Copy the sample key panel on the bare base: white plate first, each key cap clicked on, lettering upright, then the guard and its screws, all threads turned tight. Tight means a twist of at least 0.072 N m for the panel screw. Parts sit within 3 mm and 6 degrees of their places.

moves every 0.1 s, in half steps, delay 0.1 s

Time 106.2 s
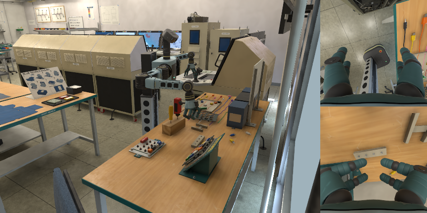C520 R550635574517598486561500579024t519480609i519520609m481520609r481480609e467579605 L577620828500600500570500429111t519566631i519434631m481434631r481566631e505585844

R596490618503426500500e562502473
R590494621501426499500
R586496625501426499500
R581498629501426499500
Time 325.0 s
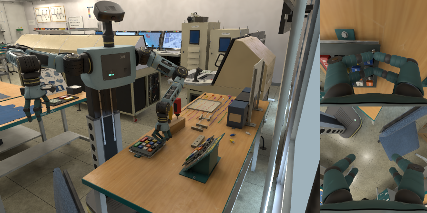C520 R364583475501600500507500400078t519453631i519547631m481547631r481453631e316525535 L497661549495600492585500448000t519507609i519492608m481494608r481506608e529572615

L499504501
L499504501
L498504504
L498506504
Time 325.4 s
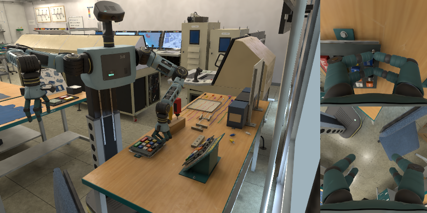C520 R364583475501600500507500400078t519453631i519547631m481547631r481453631e316525535 L497662549495600492585500448000t519507609i519492609m481494608r481506608e528572615

L498506504
hold
hold
Lt500497498i500505497m500504497r500496497
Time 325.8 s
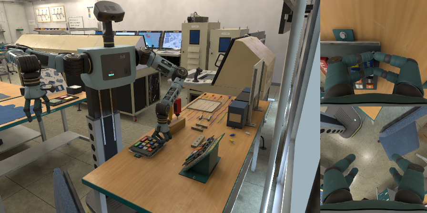C520 R364583475501600500507500400078t519453631i519547631m481547631r481453631e316525535 L497663549495600492585500448000t519507609i519492609m481494608r481506608e528573615

Lt500499499i500502499m500501499r500499499
Lt500501500i500499500m500499500r500501500
Lt500503500i500496500m500497500r500503500
Lt500506500i500494500m500495500r500505500
Lt500509500i500493500m500492500r500508500
Lt500506500
L500498503m500495501
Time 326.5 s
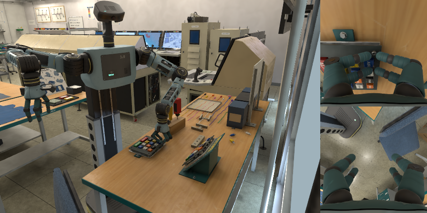C520 R364583475501600500507500400078t519453631i519547631m481547631r481453631e316525535 L496663549495600492585500448012t519515609i519486609m481487608r481512609e528573615

hold
Lr500501500
L500496503
L500482503
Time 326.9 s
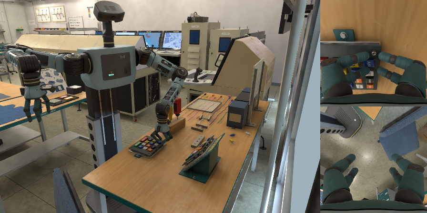C520 R364583475501600500507500400078t519453631i519547631m481547631r481453631e316525535 L496663549495600492585500448016t519516609i519484609m481484609r481515609e528573615

L503468503500502500500i500500501
L513460505500510500500
L528460510500522500500
L557470518500544500500
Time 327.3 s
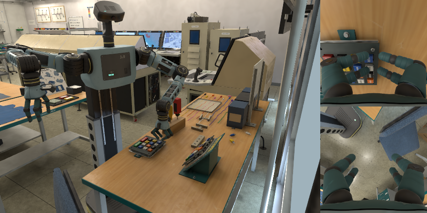C520 R364583475501600500507500400078t519453631i519547631m481547631r481453631e316525535 L498657550495600492583500444016t519516609i519484609m481484609r481515609e529570616

L585480527500566500500
L601488532500578500500
L606492535500584500500
L608498534501584499500
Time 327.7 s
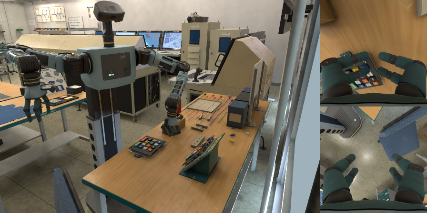C520 R364583475501600500507500400078t519453631i519547631m481547631r481453631e316525535 L512654554492600495555500416016t519516609i519484609m481484609r481515609e532564622

L608504534501586499500e508474512
L606510532501586499500
L608516534499586499500
L606520532499584499500
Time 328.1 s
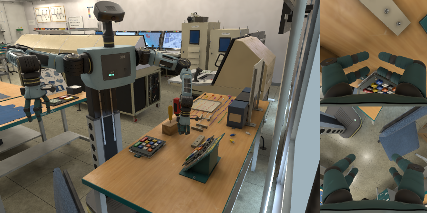C520 R364583475501600500507500400078t519453631i519547631m481547631r481453631e316525535 L532655560491600500504500400016t519516609i519484609m481484609r481516609e534559625

L602524534499582499500
L584522529499568499500
L563518521500552497500
L535510511500530497500
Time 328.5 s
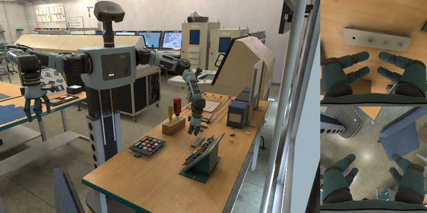C520 R364583475501600500507500400078t519453631i519547631m481547631r481453631e316525535 L549659566491600503458499409016t519516609i519484609m481484609r481515609e534560623

hold
hold
hold
L499512501500500500500
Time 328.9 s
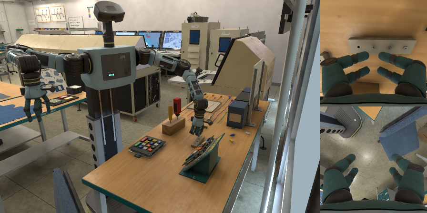C520 R364583475501600500507500400078t519453631i519547631m481547631r481453631e316525535 L553660566493600504450500413016t519516609i519484609m481484609r481515609e533561622

L497524500
L497528500
L499524499
L499520501
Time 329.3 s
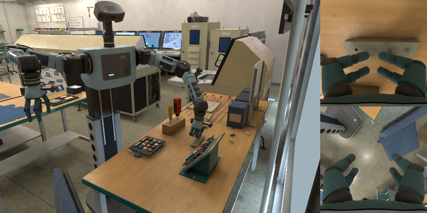C520 R364583475501600500507500400078t519453631i519547631m481547631r481453631e316525535 L552664566492600504450500413016t519516609i519484609m481484609r481515609e533563620

L499516501t500495501i500505500m500505500r500495501
hold
Lt500495500i500505500m500505500r500495500
Lt500495500i500505500m500505500r500495500
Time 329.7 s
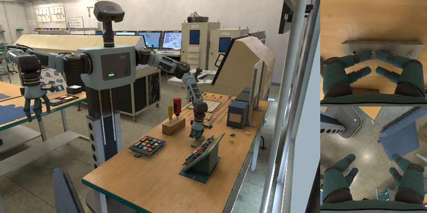C520 R364583475501600500507500400078t519453631i519547631m481547631r481453631e316525535 L552666566493600504450500413007t519512609i519488609m481488609r481512609e532565619

Lt500495500i500505500m500505500r500495500
L500502503t500496501i500500501m500505500r500495500
Lt500501500i500500501m500501499r500499499
Lt500499499i500503498m500502498r500498498
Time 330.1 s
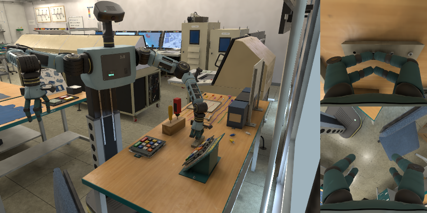C520 R364583475501600500507500400078t519453631i519547631m481547631r481453631e316525535 L552666566493600504450500413001t519508609i519490609m481493609r481507610e532565619

Lt500498498i500505497m500503497r500497497
L500496503
L500488503
L500480503r500497498
L499472501500502500500t500497499i500504498m500504498r500496498
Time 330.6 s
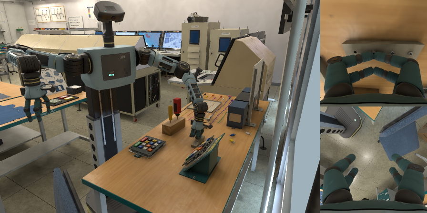C520 R364583475501600500507500400078t519453631i519547631m481547631r481453631e316525535 L552665566493600504450500413000t519508608i519492608m481493608r481506608e532564619

L493464501
L483458502500508500500t500496498i500505497m500505497r500495497
L455460504500526500500
L422466507500548500500t500496497i500506496r500495496
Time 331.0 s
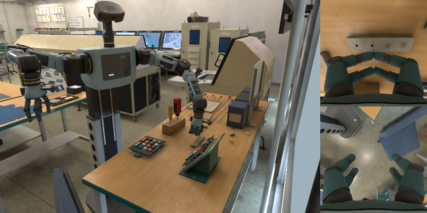C520 R364583475501600500507500400078t519453631i519547631m481547631r481453631e316525535 L551659566493600504447500415000t519507609i519492609m481494608r481506608e533561622

L392472507501566501500
L374478508501576501500e504482510
L367482509501580501500
L364488509501582501500
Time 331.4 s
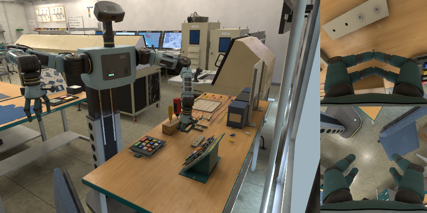C520 R364583475501600500507500400078t519453631i519547631m481547631r481453631e316525535 L532654567496600507418501443000t519507609i519492609m481494608r481505608e534557627

L364494509501582501500
L362502510501582501500
L362508510500582503500
L365514510500580503500
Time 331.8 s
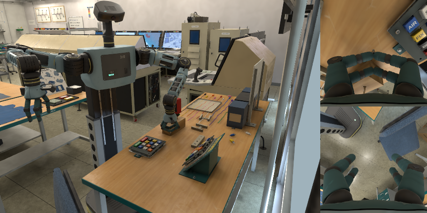C520 R364583475501600500507500400078t519453631i519547631m481547631r481453631e316525535 L507653569501600509400501492000t519507609i519492609m481494608r481505608e534558624

L368520510501578501500
L375522509501574501500
L399518506501560501500e477530428
L426514506500544503500e479520445
